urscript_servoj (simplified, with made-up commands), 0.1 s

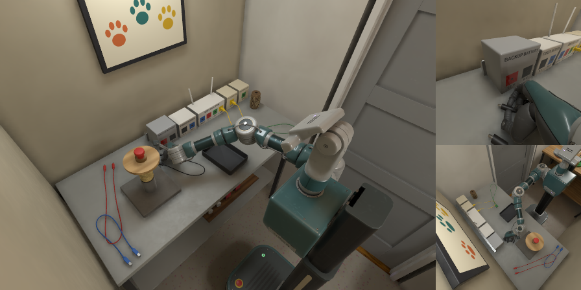R joints 86 -1 -111 57 -134 66 -37, 736 95 -3, 43 34 -84, 60 -80 -1, 0, tips 17 35 105, 19 57 107, 6 43 72, -10 40 64, -21 39 58. Torso joints 612. Base. Camera -37 488 961, 48 -49 -73, -70 -71 2
servoj([1.4948, -0.0197, -1.9314, 1.0012, -2.3398, 1.1471, -0.6450])
rq_move(254)
set_thumb([0.017, 0.035, 0.105])
set_index([0.019, 0.057, 0.107])
set_middle([0.006, 0.043, 0.072])
set_ring([-0.010, 0.040, 0.064])
set_little([-0.021, 0.039, 0.058])
set_torso([0.612])
set_base([0.000, 0.000, 0.0000])

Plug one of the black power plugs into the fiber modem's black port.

servoj([1.4925, -0.0197, -1.9316, 1.0008, -2.3417, 1.1439, -0.6406])
rq_move(255)
set_thumb([0.019, 0.045, 0.100])
set_index([0.021, 0.046, 0.101])
set_middle([0.006, 0.043, 0.069])
set_ring([-0.010, 0.040, 0.061])
set_little([-0.020, 0.039, 0.055])
set_base([0.000, 0.000, 0.0001])
